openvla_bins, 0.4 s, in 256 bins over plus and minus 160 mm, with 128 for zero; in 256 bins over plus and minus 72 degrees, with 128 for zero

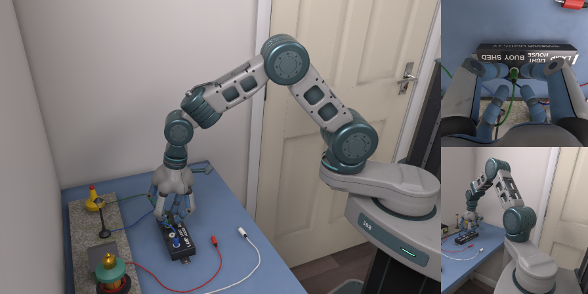R -140 183 969, -15 88 44, -37 36 -86, 34, tips 0 -26 158, 26 0 157, 0 26 157, -26 0 157. Camera 699, 1 -87 -48

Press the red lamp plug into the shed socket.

129 124 126 128 128 128 55 128 128 128 128 128 128 128 128 128 128 128 128
